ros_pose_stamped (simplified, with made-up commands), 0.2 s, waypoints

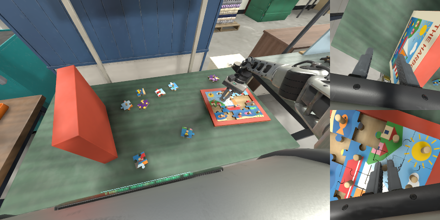R 458 -437 33, -19 36 -91, 88 47 0, 10. L 410 399 347, 0 0 -100, 38 -92 0, 44. Base. Head -11 56. Camera 109 -13 543, 55 -11 -83, -19 -98 0
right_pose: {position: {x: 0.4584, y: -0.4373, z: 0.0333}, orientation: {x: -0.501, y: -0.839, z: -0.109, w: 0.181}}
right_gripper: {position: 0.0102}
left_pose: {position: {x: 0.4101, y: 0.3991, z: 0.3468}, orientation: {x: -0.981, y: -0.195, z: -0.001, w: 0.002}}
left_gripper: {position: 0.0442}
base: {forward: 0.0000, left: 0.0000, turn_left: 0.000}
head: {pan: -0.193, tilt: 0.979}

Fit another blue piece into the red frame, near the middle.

right_pose: {position: {x: 0.4589, y: -0.4374, z: 0.0319}, orientation: {x: -0.506, y: -0.837, z: -0.111, w: 0.179}}
right_gripper: {position: 0.0305}
left_pose: {position: {x: 0.4097, y: 0.3980, z: 0.3468}, orientation: {x: -0.981, y: -0.195, z: -0.001, w: 0.003}}
head: {pan: -0.190, tilt: 0.978}
